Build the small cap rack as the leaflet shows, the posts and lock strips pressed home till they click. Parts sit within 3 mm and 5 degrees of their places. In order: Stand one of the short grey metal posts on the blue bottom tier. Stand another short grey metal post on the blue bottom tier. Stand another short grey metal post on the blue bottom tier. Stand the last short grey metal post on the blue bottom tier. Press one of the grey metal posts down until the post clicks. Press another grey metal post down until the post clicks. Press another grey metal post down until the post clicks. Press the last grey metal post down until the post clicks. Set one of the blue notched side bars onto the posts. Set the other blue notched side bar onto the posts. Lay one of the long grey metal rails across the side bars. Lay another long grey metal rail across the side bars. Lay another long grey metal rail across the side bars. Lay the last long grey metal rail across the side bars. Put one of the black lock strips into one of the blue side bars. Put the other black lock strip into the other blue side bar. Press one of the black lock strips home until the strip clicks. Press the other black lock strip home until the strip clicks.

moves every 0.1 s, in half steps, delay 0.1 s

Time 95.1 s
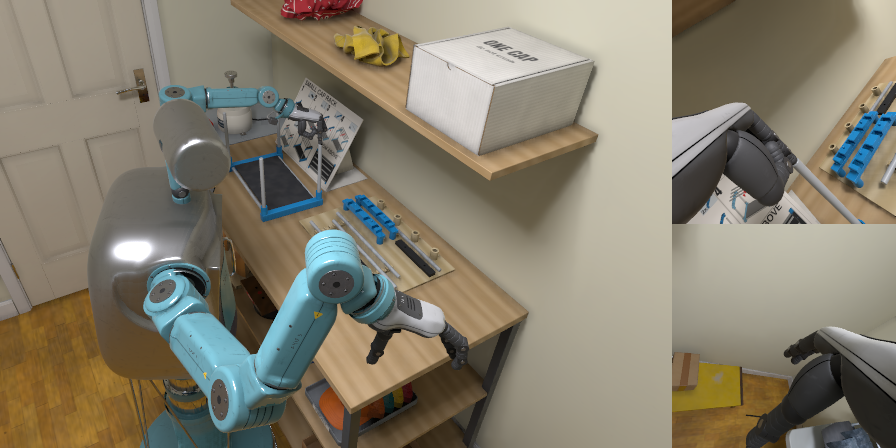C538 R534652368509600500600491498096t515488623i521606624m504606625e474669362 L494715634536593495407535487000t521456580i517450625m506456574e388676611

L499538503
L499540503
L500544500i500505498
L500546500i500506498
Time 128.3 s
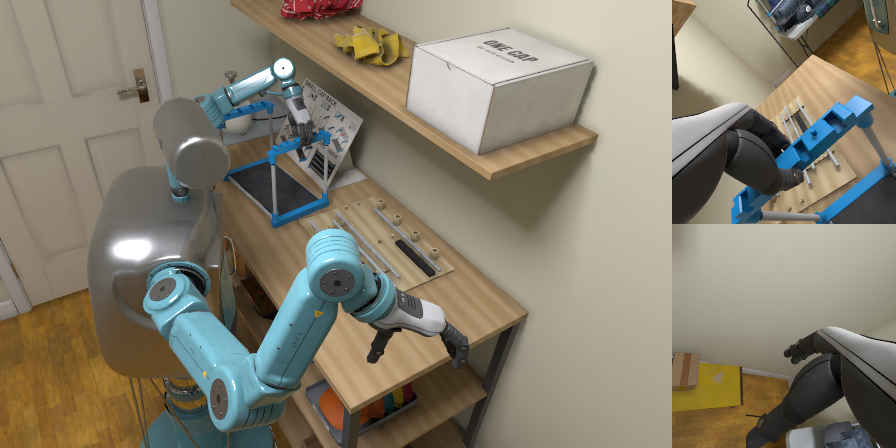C538 R534652368509600500600491498096t515488623i521606624m504606625e474669362 L480706615502600501442501581018t515473624i521439625m504439625e407685616

L501508502502498499500
L501512502
L500512500500498500500
L500512500
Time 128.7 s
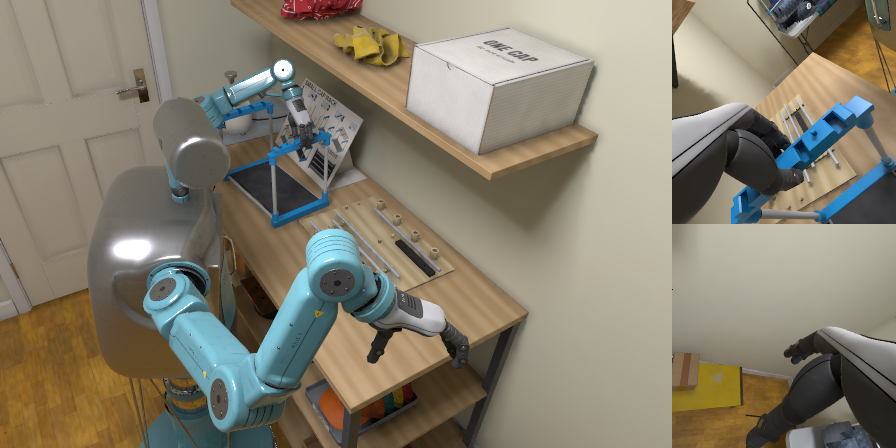C538 R534652368509600500600491498096t515488623i521606624m504606625e474669362 L480708615502600501441500581018t515473624i521439625m503439625e405685616

L500512500
L500510500
L500508500
hold
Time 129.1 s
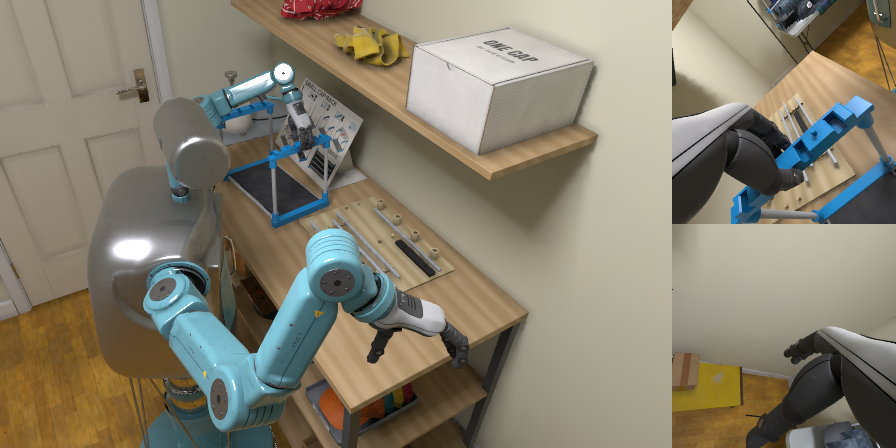C538 R535652368509600500600491498096t515488623i521606624m504606625e474669362 L480710615502600501441500580018t515473624i521439625m503439625e405686616

hold
hold
L500504500
L500508500
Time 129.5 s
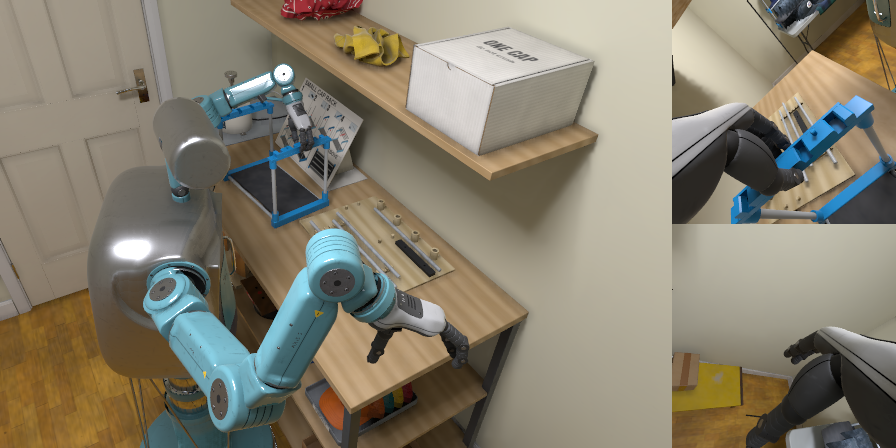C538 R535652368509600500600491498096t515488623i521606624m504606625e474669362 L480710615502600501441500580018t515473624i521439625m503439625e405686616

L500512500
L500514500
L500512500
L500510500t500485496i500508498m501507497
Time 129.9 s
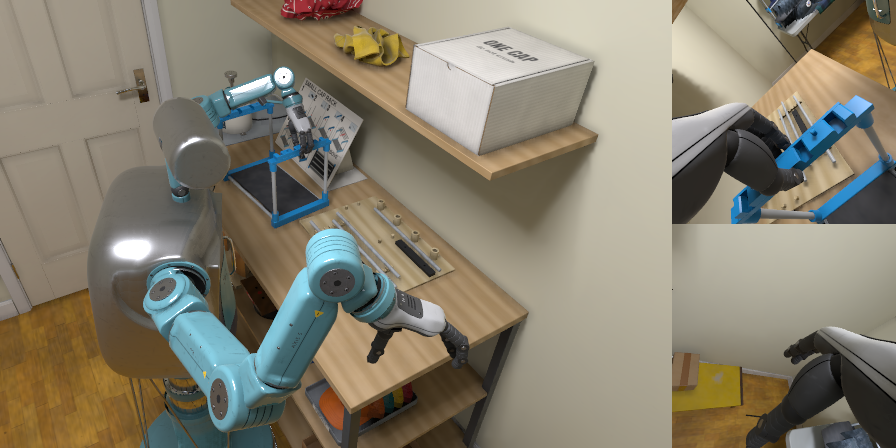C538 R535652368509600500600491498096t515488623i521606624m504606625e474669362 L480713615502600501441500580018t515473624i521439625m503439625e404686616

Lt500495499i500503499m500503499
Lt500501500i500499500m500499500
Lt500501500i500499500
Lt500501500i500498500m500498500
Lt500502500i500498500m500498500
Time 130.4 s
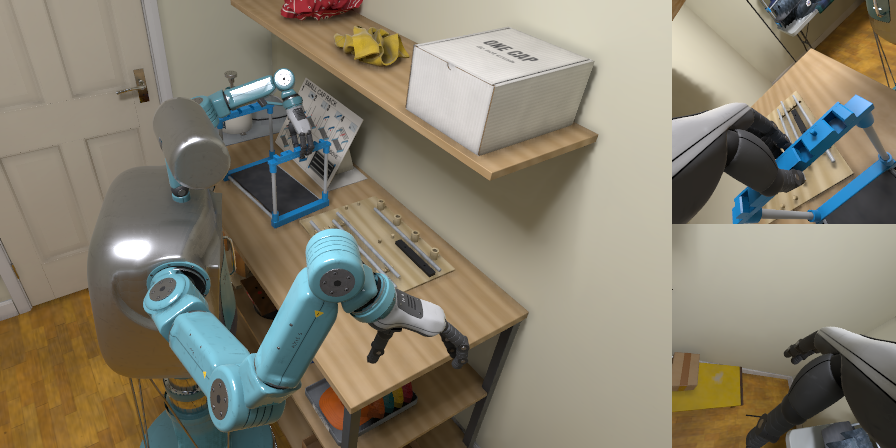C538 R535652368509600500600491498096t515488623i521606624m504606625e474669362 L480714615502600501441500580022t515475625i521437625m504438626e404686616

Lt500505500i500493500m500493500
Lt500507500i500491500m500490500
Lt500503500
hold
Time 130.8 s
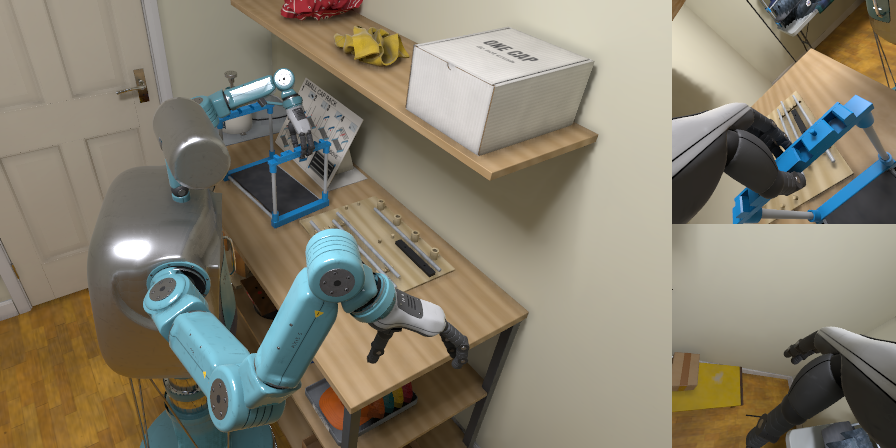C538 R535652368509600500600491498096t515488623i521606624m504606625e474669362 L480714615502600501441500580033t515479625i521431625m503431626e404686616

hold
hold
Lm501500500
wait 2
L500480500t500494500i500505500m500506500
L499460498
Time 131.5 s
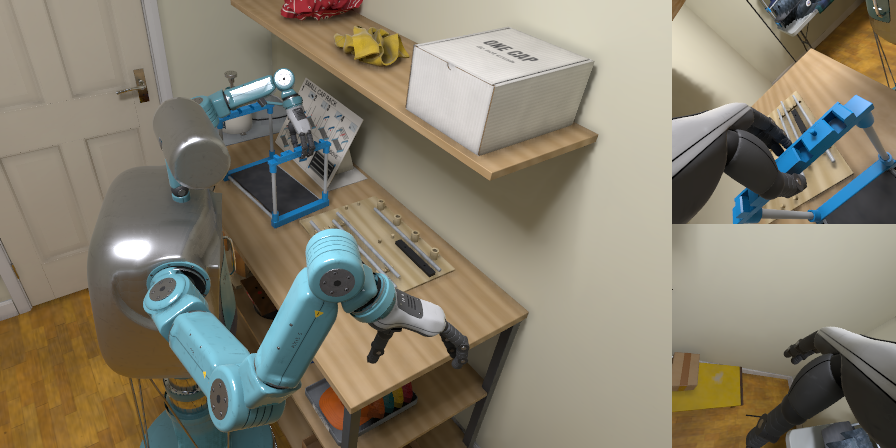C538 R535652368509600500600491498096t515488623i521606624m504606625e474669362 L480714615502600501441500580037t515479625i521427625m504427626e404686616

L503450495500494500500t500494500i500505500m500506500
L505452490500488500500t500498500m500502500
L511462475500480500500t500494499i500504499m500503499
L520474458500474500500t500498500i500503500
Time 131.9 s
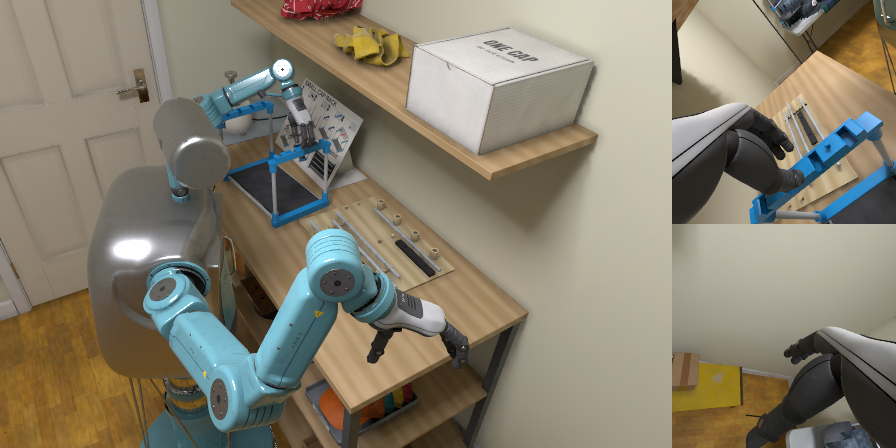C538 R535652368509600500600491498096t515488623i521606624m504606625e474669362 L480705614502600501437500578025t515473625i521433625m504433626e406685616

L530486444500468500500t500495499i500504499m500503499
L536498438500466500500t501489497i499507498m500504499
L540508434498466501500t500501500i500500501m500500501
L542516436498466501500t500503501i500498501m500499501
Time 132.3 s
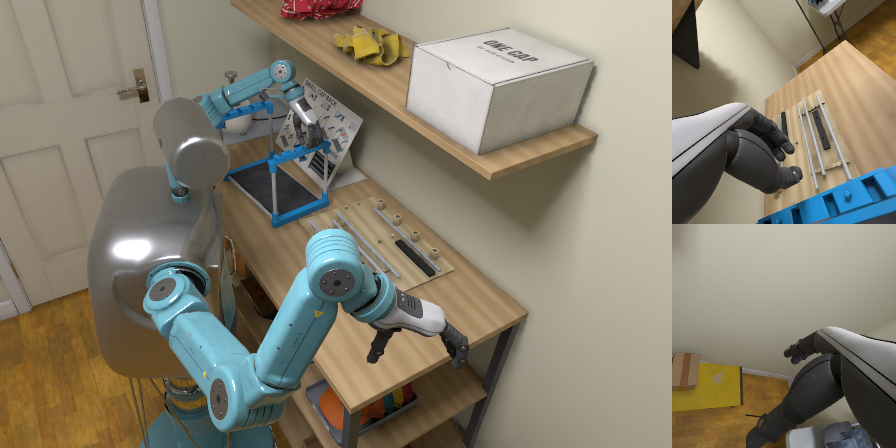C538 R534652368509600500600491498096t515488623i521606624m504606625e474669362 L487702602501600502420500560011t516465623i521439624m504437624e406685616

L546526441498466501500
L548534447499466498500
L550540452499466498500t500501500i500499500
L548544459497468499500e532496502
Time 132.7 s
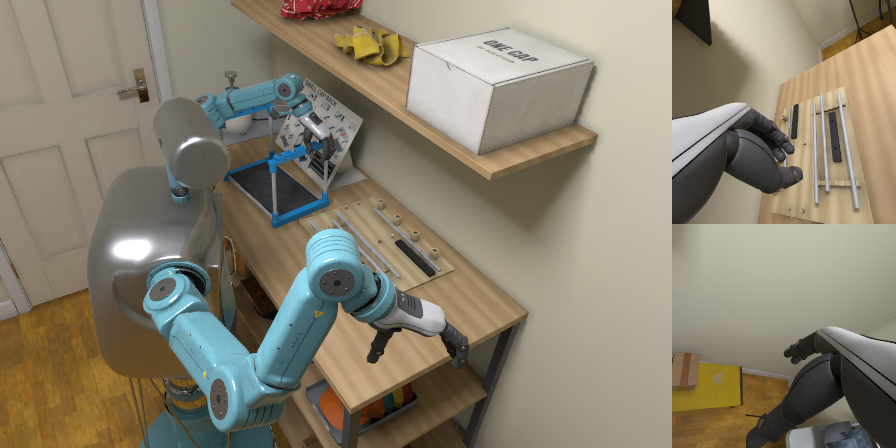C538 R535652368509600500600491498096t515488623i521606624m504606625e474669362 L497707590501600502408500539019t515470624i521436625m504436626e411685616

L541540470498472501500e530496503
L531532479500480500500e523498501
L518518490499490498500e513500502
L507506496499496498500e503500501
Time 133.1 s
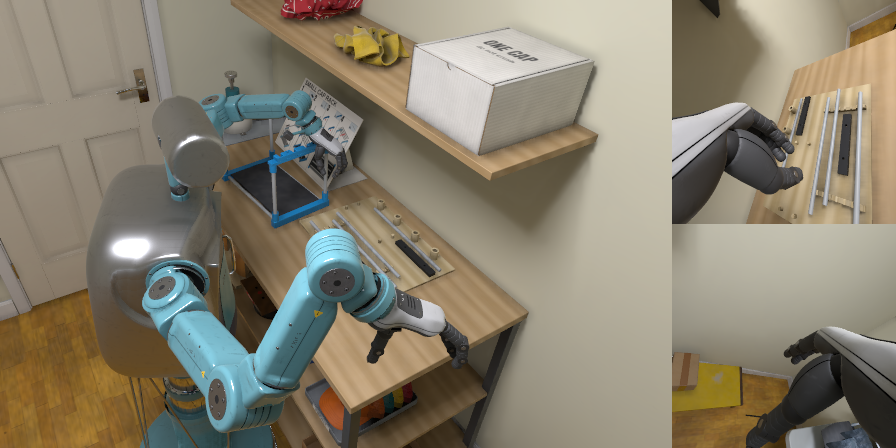C538 R534652368509600500600491498096t515488623i521606624m504606625e474669362 L505715584500600501402500522020t515470624i521436625m504436626e417684616

Le499500503
hold
hold
hold
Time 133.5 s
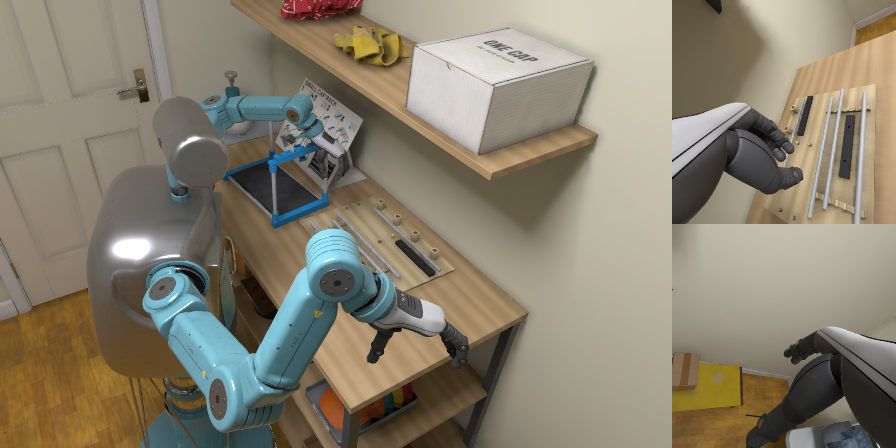C538 R535652368509600500600491498096t515488623i521606624m504606625e474669362 L505715583501600501402500521020t515471624i521436625m504436626e417684616

B496499500
B484495501
B470490502
B461486503
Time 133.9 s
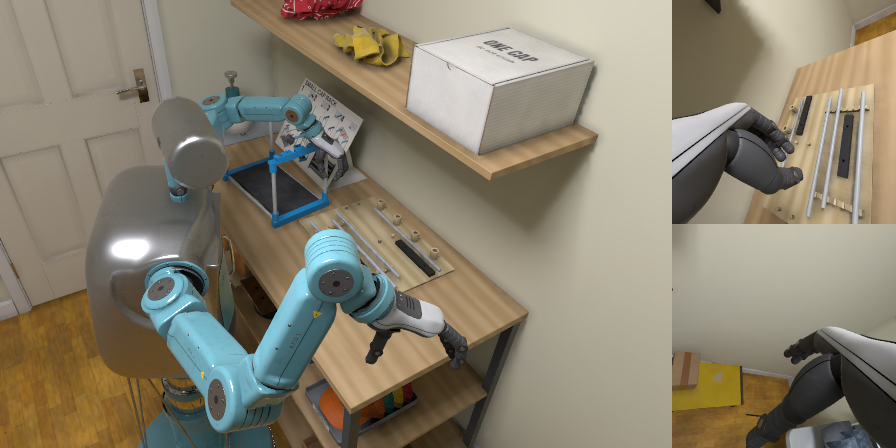C538 R532652367508600500600492499096t515488623i521606624m504606625e468669359 L502716582500600501402500521020t515471624i521436625m504436626e410684613

B463487502
L500500500 B475491501
hold
hold
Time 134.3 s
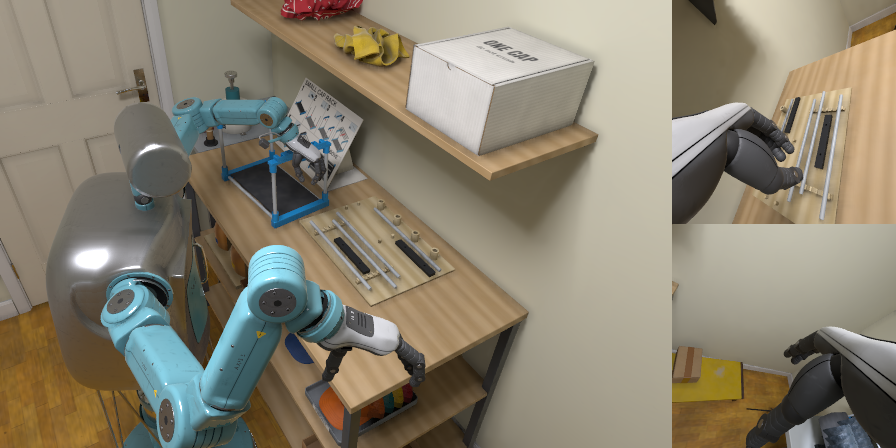C538 R517652360509600500600491499096t515488623i521606624m504606625e458669353 L486715575501600501402501520020t515471624i521436625m504436626e399684607

hold
hold
hold
hold
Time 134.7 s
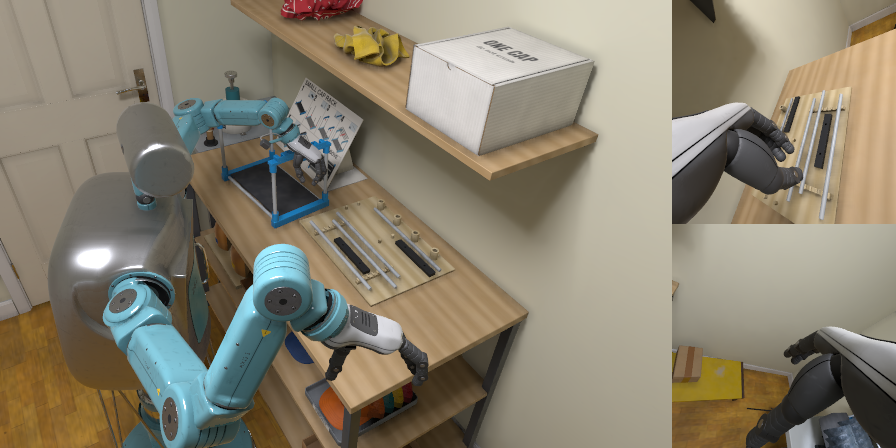C538 R519652361509600500600491499096t515488623i521606624m504606625e458669354 L488715575501600501402500520020t515471624i521436625m504436626e399684608

hold
L512514492500492500500
L525528481500484500500
L537546473500476500500
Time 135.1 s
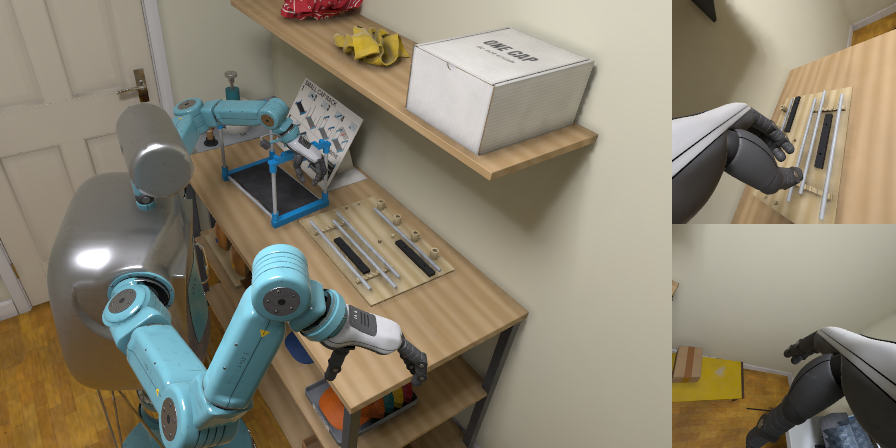C538 R519652361509600500600491499096t515488623i521606624m504606625e458669354 L489717574500600501401500516020t515471624i521436625m504436626e402684608

L544560469500470500500
L548570467500466500500
L547574470500466500500
L546580472499466498500
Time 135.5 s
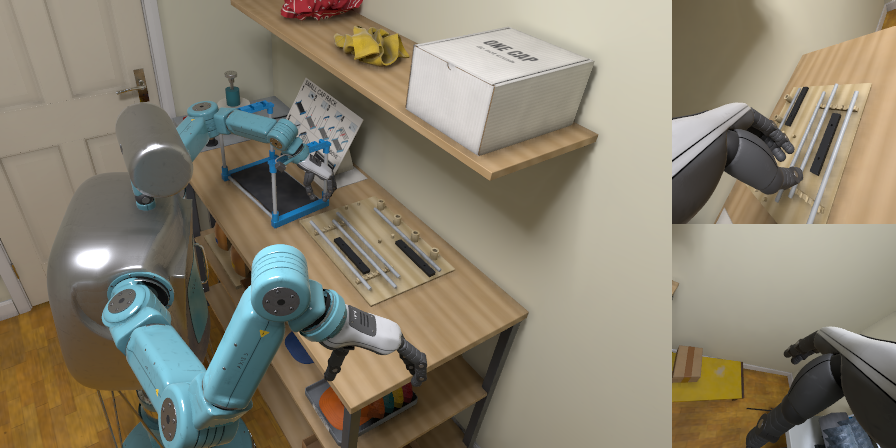C538 R519652361509600500600491499096t515488623i521606624m504606625e458669354 L499730568500600501400500494020t515471624i521436625m504436626e415687606

L544584475499466498500
L541586478499466498500e567528474
L538586481500466500500e561530474
L533586485500468500500e556534471
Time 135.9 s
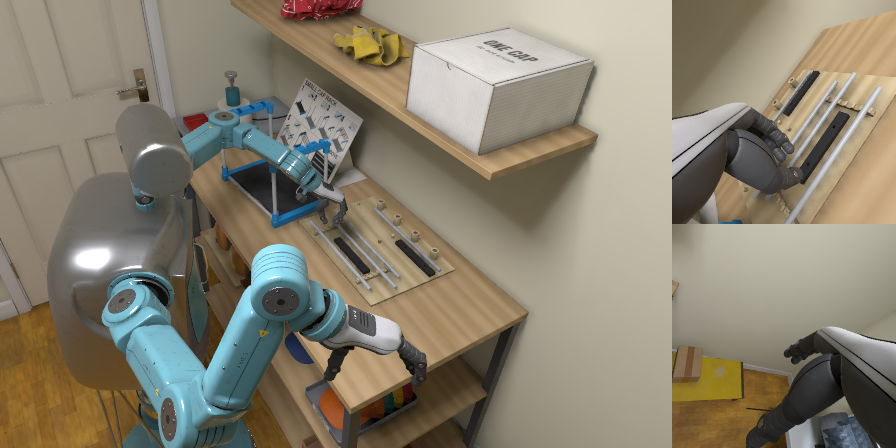C538 R519652361509600500600491499096t515488623i521606624m504606625e458669354 L508748563500600501405500470020t515471624i521436625m504436626e429693600

L527582487500468500500e551538469
L518564492499474498500e534530476
L509544495499480498500
L502522499
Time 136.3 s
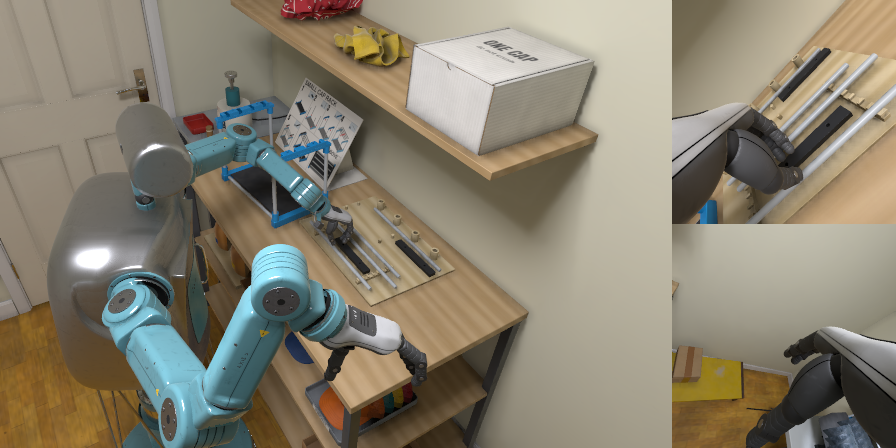C538 R519652361509600500600491499096t515488623i521606624m504606625e458669354 L513762561500600500412500453020t515471624i521436625m504436626e436698596

L500506500
L500500500500500500500
hold
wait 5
L500508500
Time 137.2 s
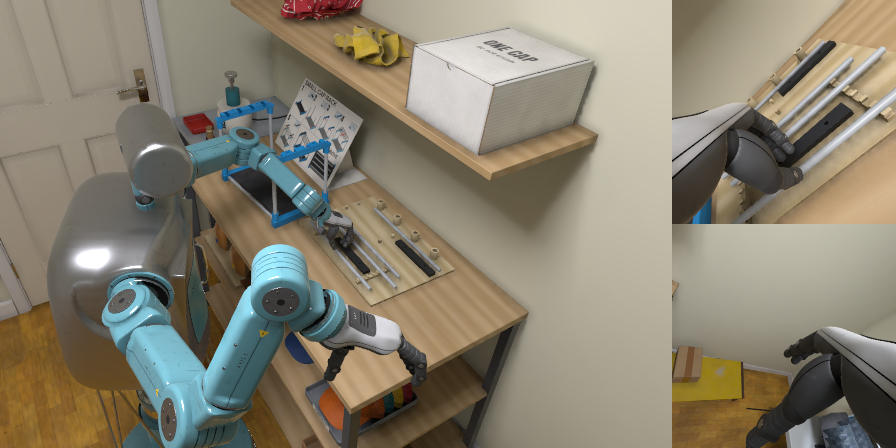C538 R519652361509600500600491499096t515488623i521606624m504606625e458669354 L513765561500600500414500449020t515471624i521436625m504436626e437700595

L500518500
L500532500
L503538501
L500532500
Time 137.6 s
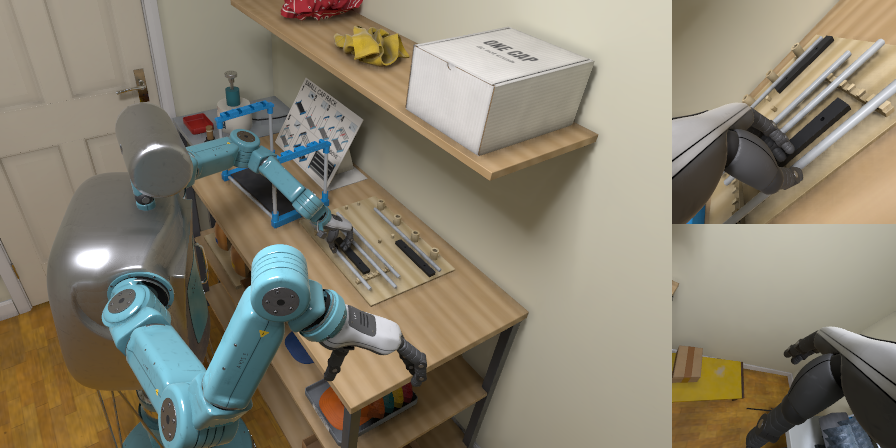C538 R519652361509600500600491499096t515488623i521606624m504606625e458669354 L513771561500600500414500449020t515471624i521436625m504436626e438703594

L500520500
L500510500
hold
hold
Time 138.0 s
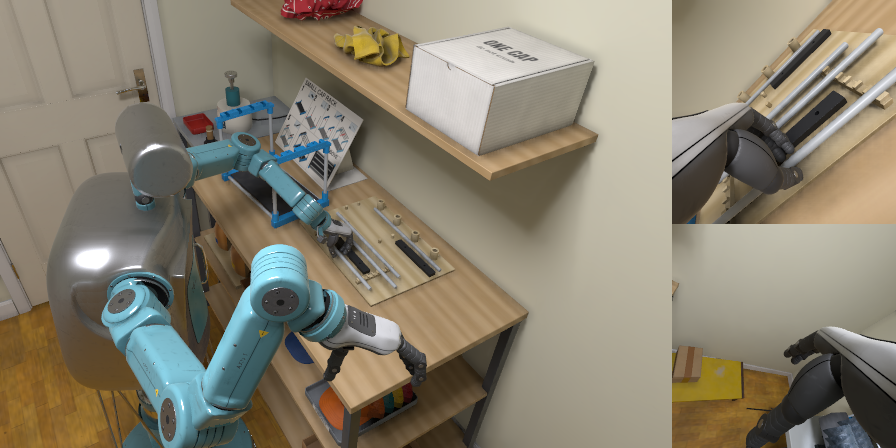C538 R519652361509600500600491499096t515488623i521606624m504606625e458669354 L513773561500600500414500449019t515471624i521436625m504437625e438704593

Lt500497500i500503500m500502500
Lt500495500i500505500m500504500
Li500505500m500504500
Lt500496500i500505500m500504500
Lt500496500i500505500m500504500
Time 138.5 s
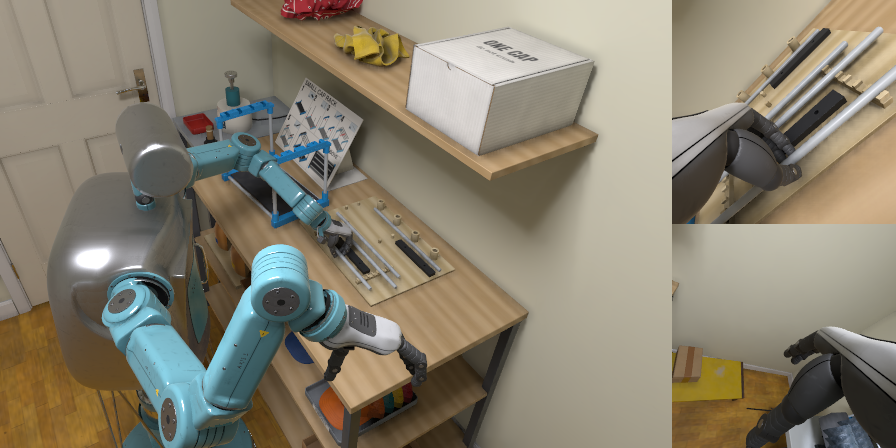C538 R519652361509600500600491499096t515488623i521606624m504606625e458669354 L513773561500600500414500449010t515466624i521441625m504441625e438704593

L500500500t500501500i500505500m500504500
Lt500497499i500502499m500501500
Lt501490497i500505498m500501499
Lt501483495i499507497m500502498
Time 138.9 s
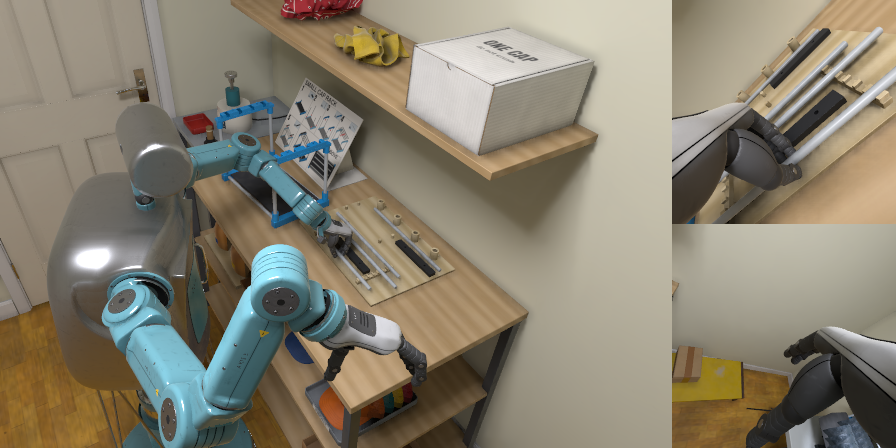C538 R519652361509600500600491499096t515488623i521606624m504606625e458669354 L513773561500600500414500449008t515467625i521444625m504443625e438704593

Lt501483494i499509496m500504497
L500498500i499510496m500505498
L500494500
L500488500t502486495
